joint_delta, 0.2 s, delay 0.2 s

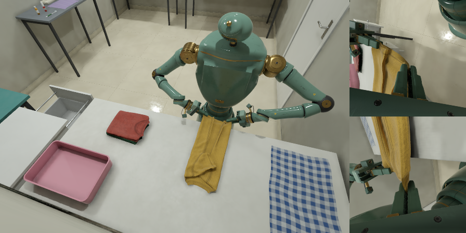R joints 6 51 -36 133 98 -54 -132, 279 -65 23, -1 89 -45, 0 -45 -89, 3. L joints 66 66 -103 136 79 -23 -116, 281 89 17, 0 -81 -58, -1 58 -81, 4. Torso joints 262. Base. Camera 1056 13 964, -58 -23 -78, -32 95 -3

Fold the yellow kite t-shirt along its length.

R524514497527478495652497 L521508509511563489557496 B500500500
